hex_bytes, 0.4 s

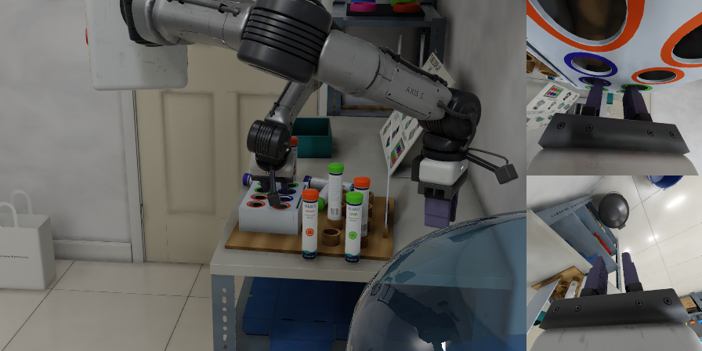R 282 459 1083, 1 100 0, -48 0 -87, 26. L 27 592 1587, 10 81 58, -98 0 18, 33. Base. Camera 1528, 0 34 94, 100 0 0

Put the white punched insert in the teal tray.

800800800800800800BA5800800800800800800BC9800800800
